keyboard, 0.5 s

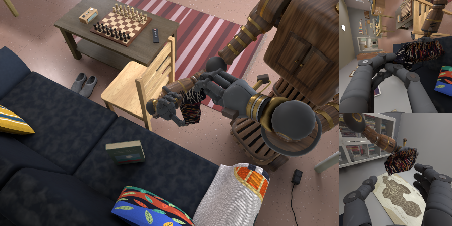R 21 755 452, 46 -71 -54, -46 -71 54, 84, tips 0 -52 145, 23 50 147, 0 50 147, -23 50 147. L 87 507 376, -62 42 66, 30 91 -30, 0, tips 0 -14 137, 23 -8 142, 0 -26 146, -23 -12 143. Camera 1688, -1 86 51, 100 2 0

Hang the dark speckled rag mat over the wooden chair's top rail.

R> d30 r17 s21 e1 x29 thumb 0 13 0 index 0 -18 0 middle 0 -18 0 ring 0 -18 0 L> d1
